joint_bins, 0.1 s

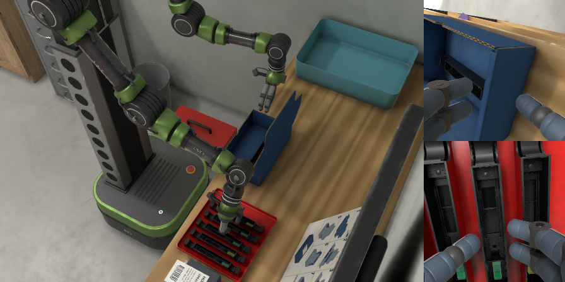R joints 0 30 44 -38 -78 -79, 623 -286 41, 1 4 -100, 4 100 4, 25, tips 0 -22 146, 12 20 147, -12 21 147. L joints 9 7 83 5 -91 -92, 518 178 89, 8 -70 -71, -8 70 -71, 39, tips 0 29 145, 12 -28 146, -12 -28 147. Torso joints 759. Base. Camera 1010 -932 1522, -33 49 -80, 86 50 -5

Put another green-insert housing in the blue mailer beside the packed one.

128 129 126 128 129 129 56 128 128 128 128 128 128 128 128 128 128 128 128 128 128 128 80 128 128 128 128 128 128 128 128 128 128 128 128 128
